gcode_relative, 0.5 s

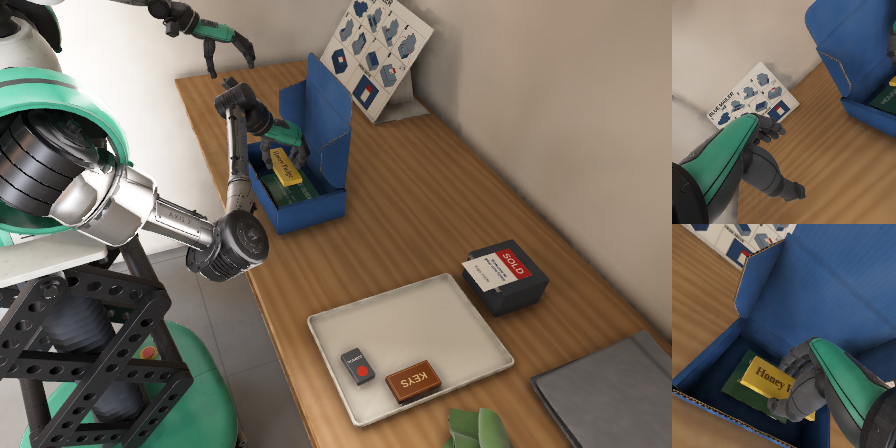R 490 53 862, 3 7 -100, 99 -11 2, 40, tips 15 12 124, 21 67 126, 4 68 125, -12 68 121, -27 62 109. L 507 362 946, 23 -7 -97, -91 33 -24, 84, tips 15 3 125, 21 -96 126, 4 -97 126, -13 -97 121, -28 -97 106. Base. Camera 54 -791 1573, 42 59 -69, 84 -54 5

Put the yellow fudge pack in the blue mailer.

T1 G91 G1 X15.2 Y4.7 Z-64.4 A0.0 B0.0 C0.0 S25.1
T2 G91 G1 X0.0 Y0.0 Z0.0 A0.0 B0.0 C0.0 S83.4
